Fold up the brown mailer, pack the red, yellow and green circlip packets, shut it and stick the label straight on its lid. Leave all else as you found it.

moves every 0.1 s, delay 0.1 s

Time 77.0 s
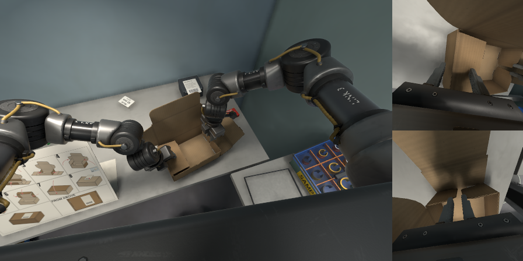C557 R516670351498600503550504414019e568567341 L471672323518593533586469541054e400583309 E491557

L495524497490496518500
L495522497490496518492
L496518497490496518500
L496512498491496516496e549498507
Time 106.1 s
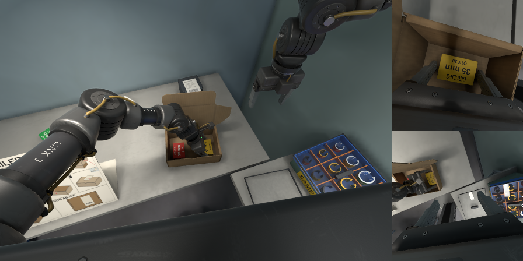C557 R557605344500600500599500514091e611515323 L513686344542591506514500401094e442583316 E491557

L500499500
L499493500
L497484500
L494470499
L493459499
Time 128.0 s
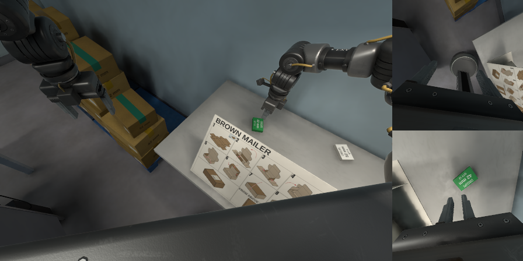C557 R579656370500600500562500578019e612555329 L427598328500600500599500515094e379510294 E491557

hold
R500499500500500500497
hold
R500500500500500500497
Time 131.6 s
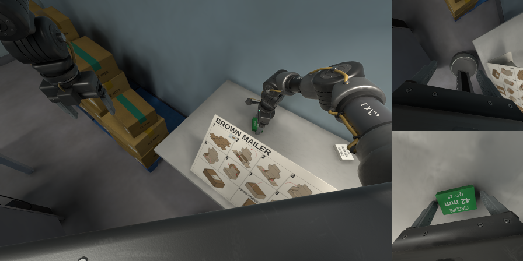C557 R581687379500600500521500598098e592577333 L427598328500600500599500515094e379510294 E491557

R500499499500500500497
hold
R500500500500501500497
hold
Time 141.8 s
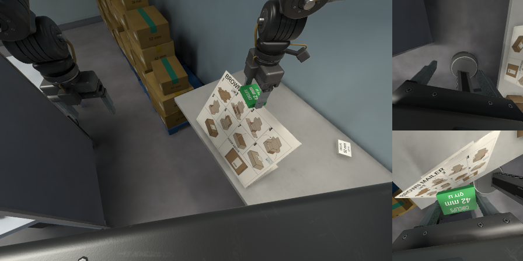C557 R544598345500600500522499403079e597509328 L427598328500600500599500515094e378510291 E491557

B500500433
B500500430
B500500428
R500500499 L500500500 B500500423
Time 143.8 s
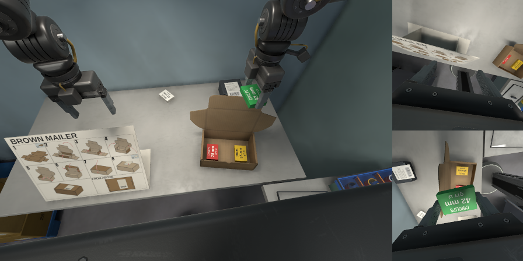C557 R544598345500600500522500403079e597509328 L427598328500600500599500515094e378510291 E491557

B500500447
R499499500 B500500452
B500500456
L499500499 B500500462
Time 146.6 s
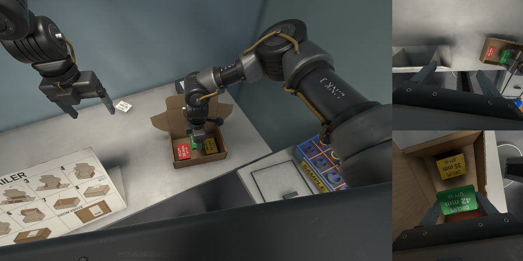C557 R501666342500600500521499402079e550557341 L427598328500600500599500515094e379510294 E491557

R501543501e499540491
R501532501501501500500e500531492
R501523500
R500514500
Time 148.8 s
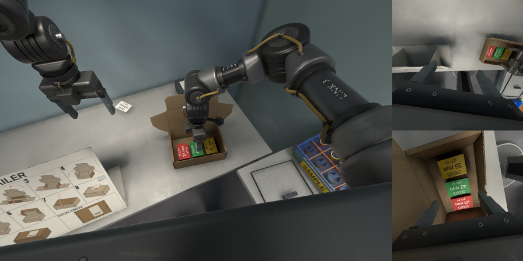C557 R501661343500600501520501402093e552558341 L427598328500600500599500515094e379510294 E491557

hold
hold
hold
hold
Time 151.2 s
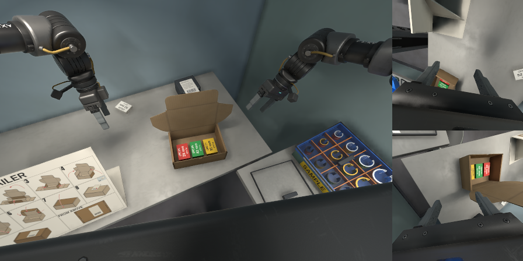C557 R562641368451586485418449476081e619553324 L419628343514595471459532585082e389535309 E491557

R481527528500505501500 L512520508495460495500
R483516514 L512519508496460495500
R490506504 L514518508496460494500
L516517508497460493500
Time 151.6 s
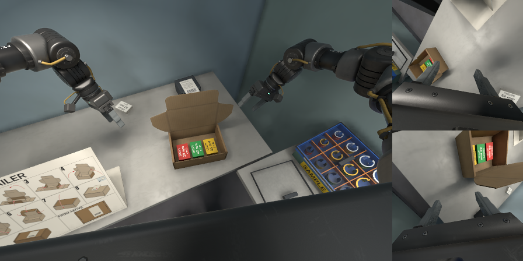C557 R557651378448585488417447482081e609562329 L425636346535591478423541548082e384548306 E491557

L517516508499460493500e471531476
L517517509500460493500e472531473
L519520510500464493500
L520522510500471494500
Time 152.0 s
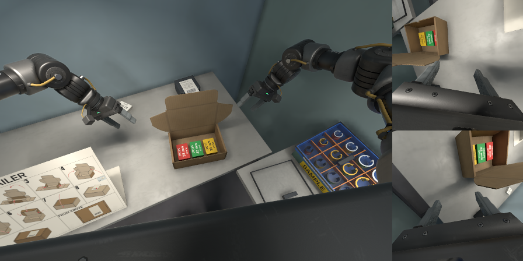C557 R556651378448585488417447482081e607563330 L431643350549587500413549500082e373561298 E491557

L518519508501482497500
L514513504
L508506501
L503502500
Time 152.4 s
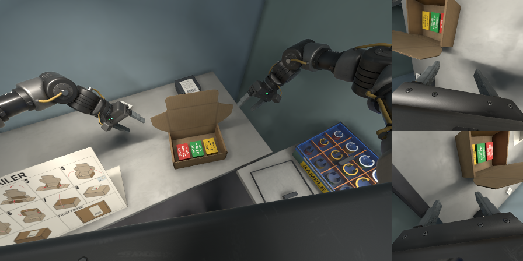C557 R556651378448585488417447482081e607563330 L437650352552585511417553482082e372570294 E491557

hold
hold
hold
R493506496 L508505500
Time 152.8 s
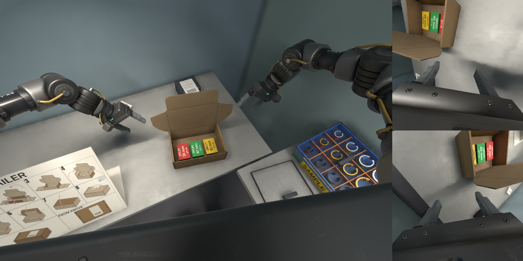C557 R556651378448585489417447482081e607563330 L438651352552585511417553482082e372571294 E491557

R487511492500501500500 L515510500
R487509491 L516509499
R491503493 L511504498
R494500493 L507500495
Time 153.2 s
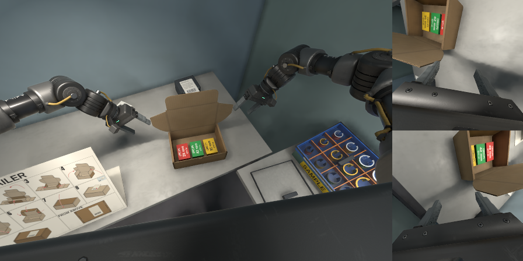C557 R552654375448585489417447483081e607565330 L442653352552585511417553482082e374573295 E491557

R496499490e507497497 L507499492500501499500
R497499485 L509499487
R496500480501498501500 L513500483501501500500
R491501478504493503500 L517500483504506499500
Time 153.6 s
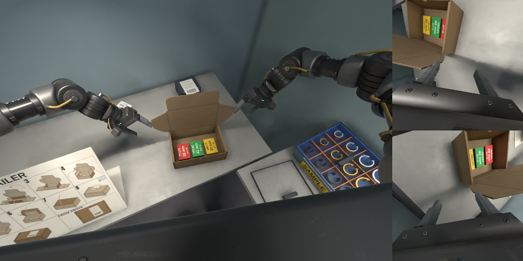C557 R551654371449585489417447483080e611565328 L445654349552585511417553483081e374574295 E491557

R486502480508486505500 L521501488509514498500e500503499
R479502489514477509500 L523502499516523497500e505502504
R476503499518471511497 L523503508522529497497e509502508
R471502505522467513500 L524502515526533497500
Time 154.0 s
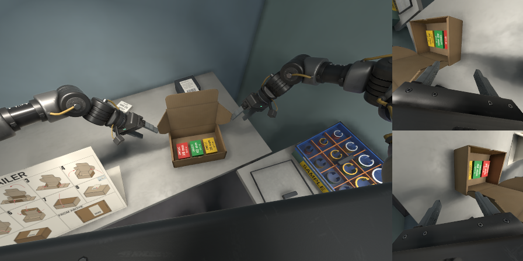C557 R545654365444582489429445457081e615566326 L452654346557582512418556510082e373575294 E491557

R469500506525466514494 L525499518528534498493
R468497506526466514500 L526496518530534498500
R469494504527467515492 L526493517531533497493
R470492502527469514500 L526492513531530497500
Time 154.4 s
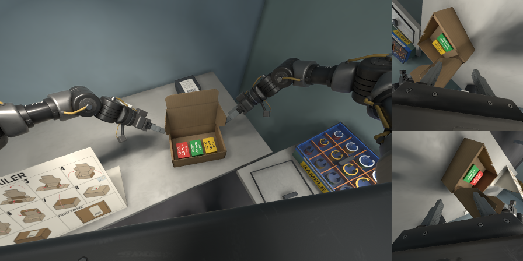C557 R534653367435574486470457415065e609567328 L463653352566574514438543566065e379576298 E491557

R472491499527471514491e490497506 L525491510530528498490
R474490496526474513500 L524490507529526499500
R478491495524478512484 L522491505527523499484
R482494495515486508500 L519495502517514499500e508498506
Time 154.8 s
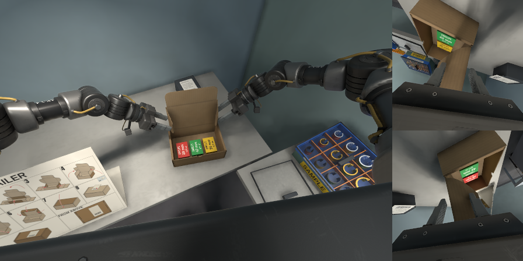C557 R523650366427567484512490401047e605566331 L472649356573566515471510595048e383576301 E491557

R486498496506495504466 L516498501507505499466
R490500499 L510499503
R494500502 L505500504
R496500503 L502499505
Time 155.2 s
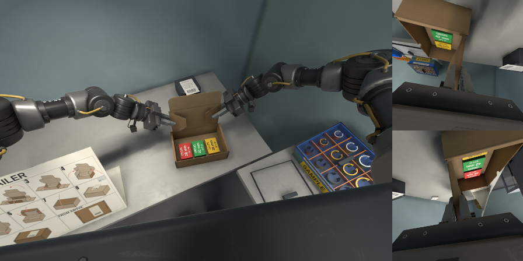C557 R518649366425564484521500402008e603567331 L477649357575564516479499598006e386576303 E491557

R497500503 L502499503499500500497
R497500502 L502499502
R498500501500500500497
L503500500500499499508
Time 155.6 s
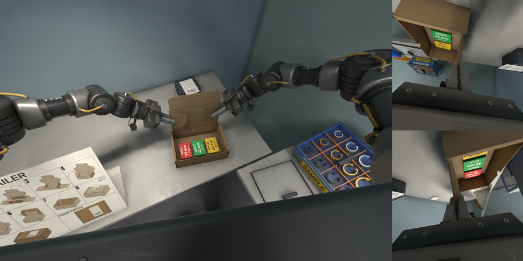C557 R518649367425564484521500402007e602567332 L477649358575564515480500598005e387575304 E491557

R498500500500501500540 L503500500500499499540
R498500497500501500540 L503499498500499500540
R500500494499501500540 L501500495499499500540
R502500491499501499540 L501500491499499500540
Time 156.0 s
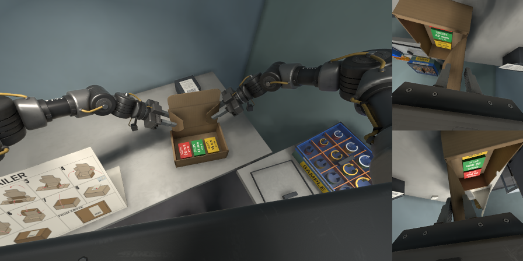C557 R517649366425564484522501402031e602567332 L478649358575564516480499598040e387576304 E491557

R503500489500501500540 L502501488500500500540
R503499487500500500540 L503500486500500500528
R503500486500500500500 L502500486
R503500488 L502500488
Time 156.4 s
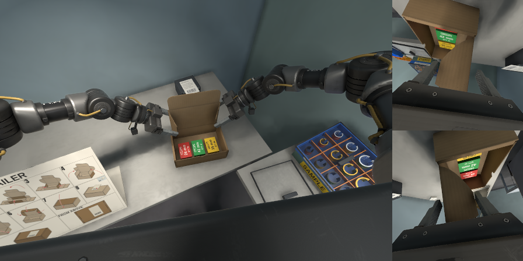C557 R518649361425564484521500402085e605567330 L479649353575564516479500598090e385576303 E491557

R505500492 L500499490
R513495498 L489495492
R523490503 L477490494
R533485507 L466485494
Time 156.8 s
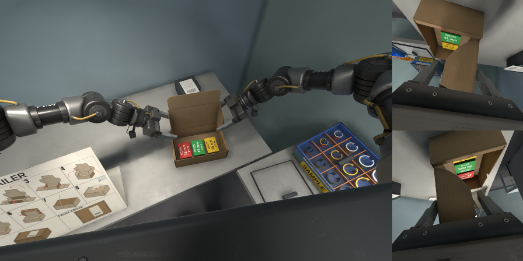C557 R522648359425564484521500402089e609567329 L476648349575564516479500598090e382576301 E491557

R534483508e517482493 L465483493e474482485
R526486506 L473486495
R516491504 L484492498
R507497502 L494497499
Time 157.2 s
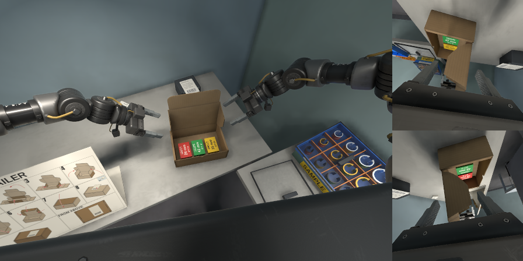C557 R534642362425564484521500402089e616560326 L464641347575564516479500598090e373570295 E491557

hold
hold
hold
hold
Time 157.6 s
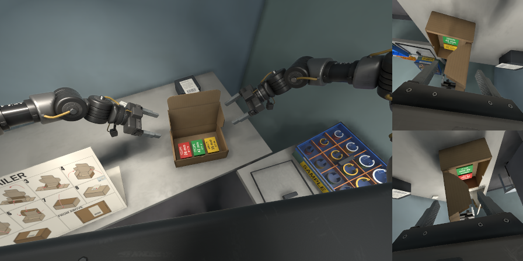C557 R535641362425564484521500402089e616560325 L463641347575564516479500598090e371569294 E491557

R494478504501500496500 L491489486499500507496
R487458508503501491496 L486485474497500514490
R476448510506501485500 L500509476496500520500
R468453508507501479492 L520543485495500523500e543501537
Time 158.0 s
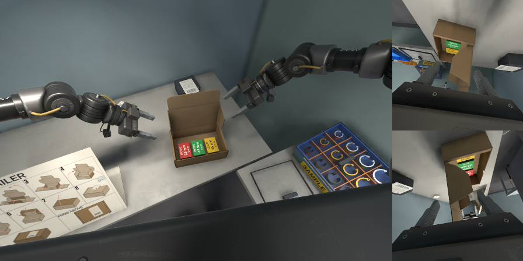C557 R531631364430570487520501402089e616553326 L460638341567573514479500598080e369564293 E491557

R462455511508501476500 L532560496495500523500e561512545
R461460513508501475500 L529556503496500519500
R459463511508501474500e425443517 L520540503498500512500
R455463509508501475500 L510522501
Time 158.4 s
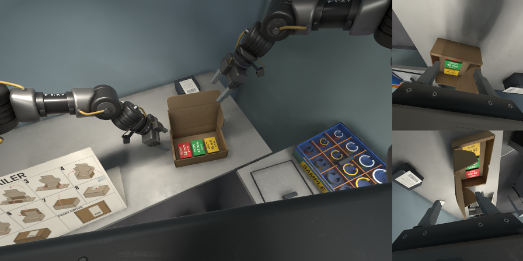C557 R516614368456590496519505402081e598533334 L471659339544590509479500598080e388567307 E491557

R451465507509501475500 L502508499
R448471506508501475500 L500502498
R453490507506501480500 L500499500500500500500
R462508507504501487500 L501500501
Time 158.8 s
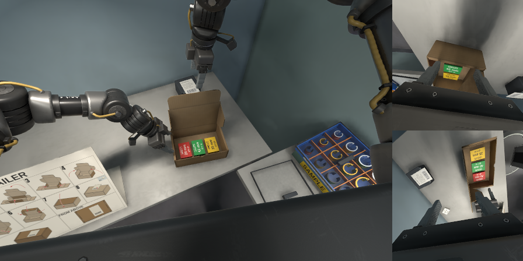C557 R498601372489599507521510403081e562515337 L473663340542590509479500598080e395571311 E491557

R479516506502500494500
R493514503501500498500
R500508500
hold
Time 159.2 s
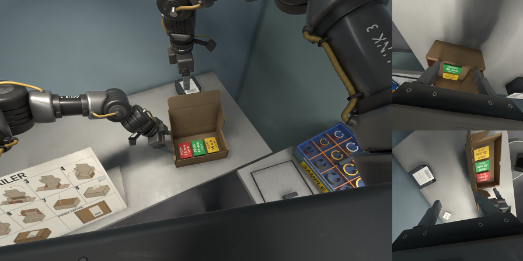C557 R490606373498599510521510403081e541518334 L473663339542591509479500598080e395571310 E491557

hold
hold
hold
hold
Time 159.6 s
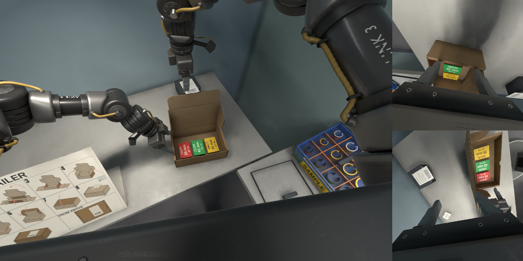C557 R489607374498599510521510403081e541518334 L473663340542590509479500598080e395571310 E491557

hold
R502500500 L501499500
hold
hold
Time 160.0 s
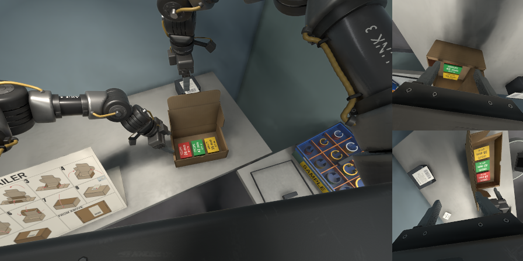C557 R490607374498599510521510403081e541518334 L473663340542590509479500598080e395571310 E491557

hold
R500507500 L500509500
R499514500 L500517499
R499515499 L500520499
R500510497 L500516500
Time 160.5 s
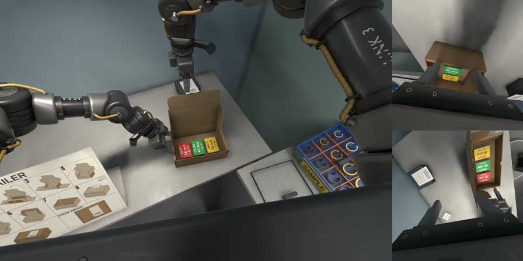C557 R490609374498599510521510403081e541520335 L473666340542590509479500598080e395573310 E491557

R504507484501500500500e510496501 L500509500
R506507472502500500500
R507511472503500501500
R505515480504500501500 L499509499
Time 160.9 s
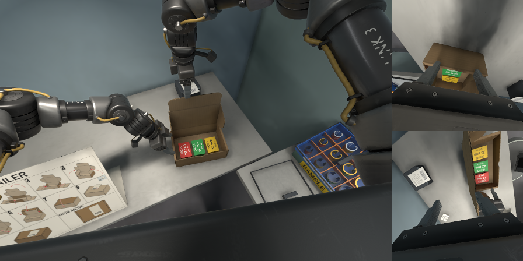C557 R491612368498599511521512403081e544520336 L474668341543590509479500598080e396575310 E491557

R503519488505500501500
R502525493506499501500
R502530497505500501500
R502532496504500501496
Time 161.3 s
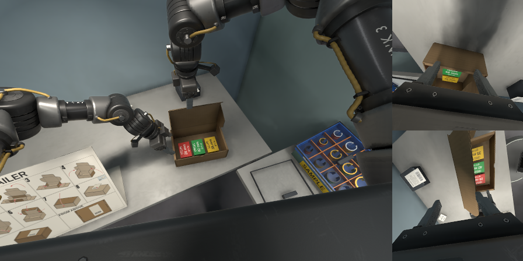C557 R492616361496599517521517404081e548521338 L473668341543590509479500598080e396575311 E491557

R502535494
R502535493
R502525495
R501512499501500500500
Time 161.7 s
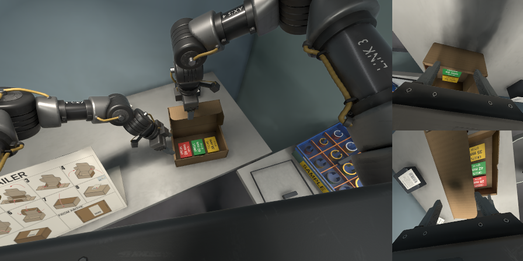C557 R493629358496598519521520404078e548529340 L473668340543590509479500598080e395575310 E491557

hold
hold
hold
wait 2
R502510494502500500492e498502500
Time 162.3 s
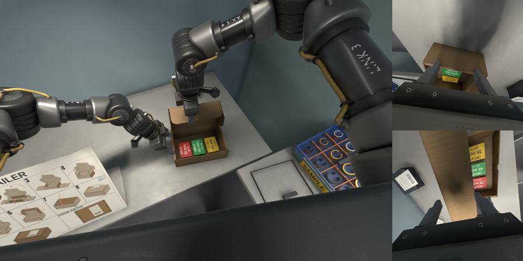C557 R493632357496598520521521404078e548531340 L474668340543590509479500598080e396575310 E491557

R504519485503500501485e498508501
R506524476505500501500
R507523474506500501483
R506526474505499500500
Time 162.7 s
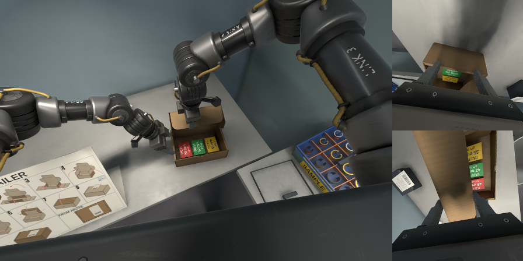C557 R494637351495597524520525405064e547534340 L474668340543590509479500598080e396575310 E491557

R506529478503500500500
R505531482501500500500
R504531486500500500504
R503531490e492523500
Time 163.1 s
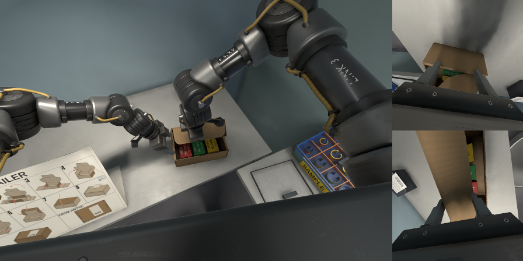C557 R497647341493595529520530407061e544542341 L474668341543590509479500598080e396575310 E491557

R502531494501500500508e493525497
R501526497505500501500e496529498
R501522498507499501500e499531498
R500518500507499501500e499525499
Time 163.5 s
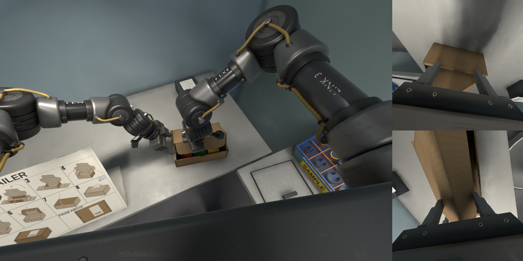C557 R497658337493594532520533408069e542552340 L474668340543590509479500598079e396575310 E491557

R500514502504500501500
R500510502498500499500
R500507500492500498504
R500504500489500498500
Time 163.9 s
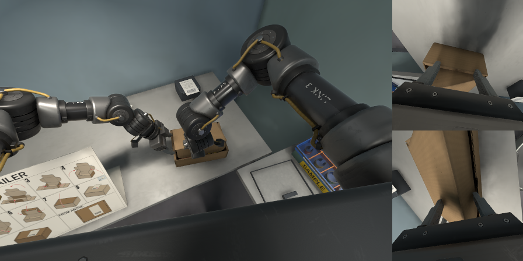C557 R498663336492592538520539410070e542559340 L474668341543590509479500598079e396575310 E491557

R501504499488500497506
R501504499488500497500
R501504499488500497500
R500504499488500497500
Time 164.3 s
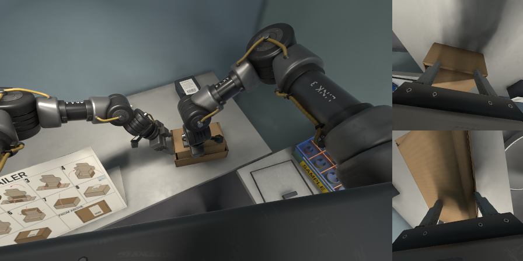C557 R498664335495597524521525405076e545559340 L474668340543590509479500598079e396575310 E491557

R501504498487500497505
R501506498485500497500
R501507499483501497500
R500508500485501497500
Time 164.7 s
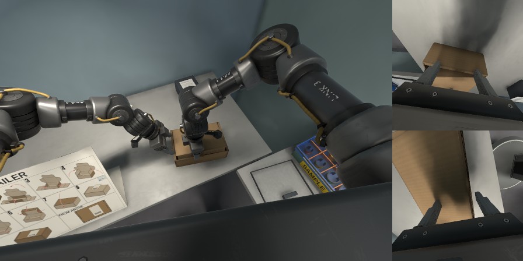C557 R498665334499600507522507403080e547559340 L474668340543590509479500598079e396575310 E491557

R500507501488500497500
R500507501490500497500
R500504502491500498503 L498507499
R500493501494500499503e496493501 L498495499
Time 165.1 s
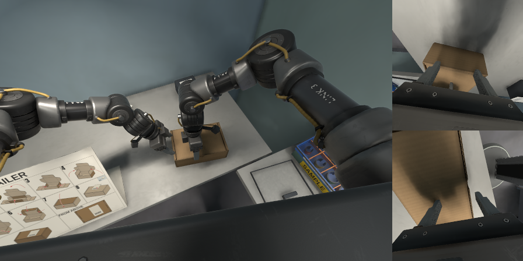C557 R498667333503599490521489403080e545562340 L473668340543590509479500598079e395575310 E491557

R500479501 L499480499
R500466502 L501465502e495473505
R500462499 L500461500
R500471497 L501471498
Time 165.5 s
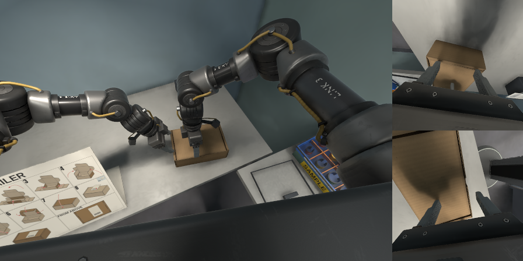C557 R499659333503599485521484404083e547555339 L473661339542590509479500598080e394569309 E491557

R501483498 L500484498
R500493501 L499494501
L499499501
R500501501
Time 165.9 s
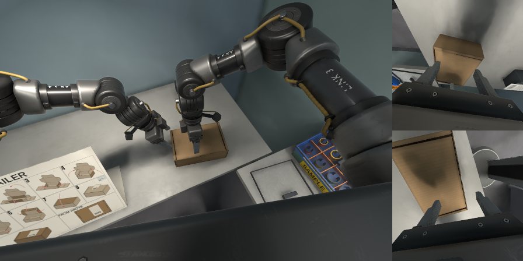C557 R498651333503599485521484404083e548550341 L473653340542590509479500598080e393564311 E491557

hold
hold
hold
hold
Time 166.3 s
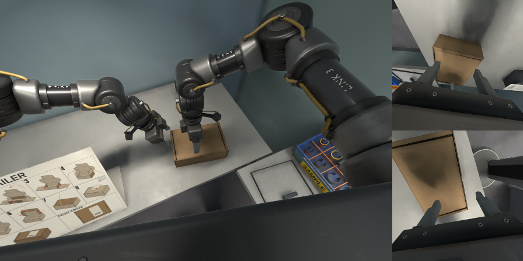C557 R498651333503599484521484404083e548550341 L473653339542590509479500598080e393564311 E491557

R499501500
hold
hold
hold
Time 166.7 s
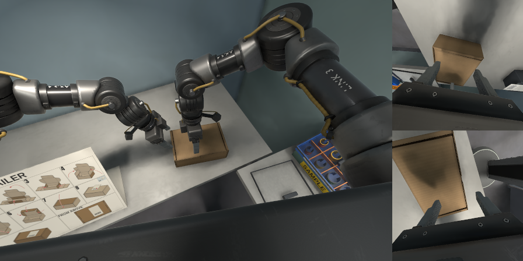C557 R498652333503599484521484404083e547550340 L473653339542590509479500598080e393564310 E491557

R517481504500491500500 L486482495500507502500
R534462509501481501500 L471465491499516505500
R541453512503470502500 L466457490500527507500
R540456510504463502500e532451497 L467460488500535509500
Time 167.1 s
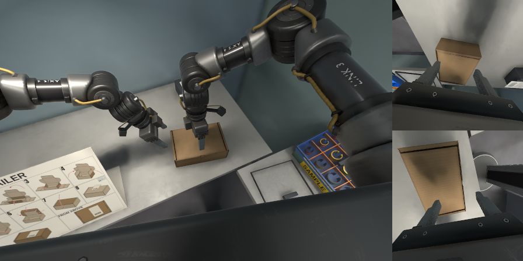C557 R505645334505599485533485407083e553543341 L468646338540592505489500599080e390557309 E491557

R538459509504459502500e528452493 L469463488501538510500
R537459510503458502500 L468464490503539511500
R536458510502458503500 L467464491504539510500e508451498
R535458510502458504500 L467463492505539510500
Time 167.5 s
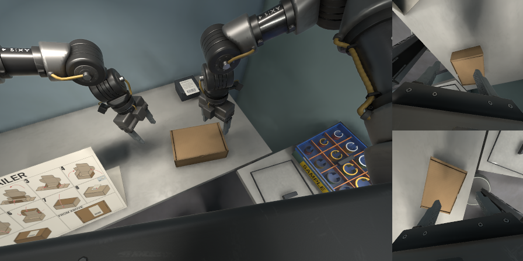C557 R520627339507600495577491437083e566524339 L455631333526596490538499593080e389539310 E491557

R536459509501458504500 L468463492506539509500
R536458509501459504500 L469463493507539508500
R538456509500466503500 L469464494508538506500
R537456509500474502500e543472472 L468463494509537505500
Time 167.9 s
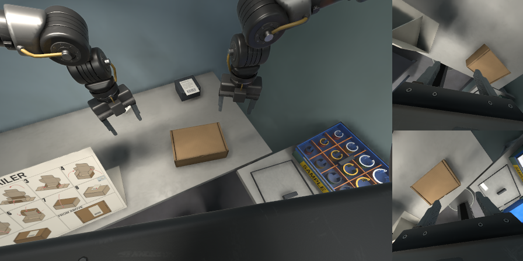C557 R534610343502600500599498490083e585510332 L442616330508599490580500560080e389521306 E491557

R525470506500485501500e527481480 L465460493508532504500
R509488502500494501500e510492492 L466459492506524502500
L477472495503513501500
hold
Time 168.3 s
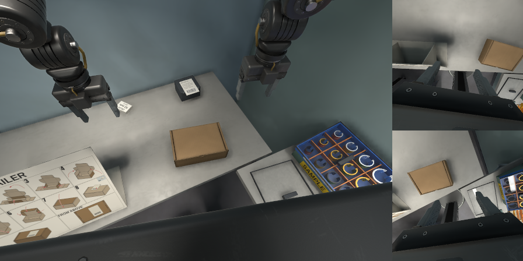C557 R545598345500600500599500515083e597502324 L428601328500600499598500519080e381508295 E491557

hold
hold
L502500500
hold
